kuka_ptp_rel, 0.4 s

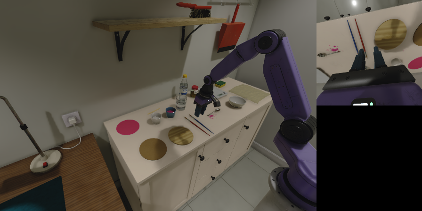R joints 43 -44 32 111 0 31 0, 485 -82 142, 12 0 -99, -2 100 0, 28. Camera 54 490 646, 69 -47 -55, -56 -83 0

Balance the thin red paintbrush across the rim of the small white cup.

PTP_REL {A1 0.59, A2 4.15, A3 15.71, A4 -9.48, A5 2.34, A6 -8.37, A7 -7.05}
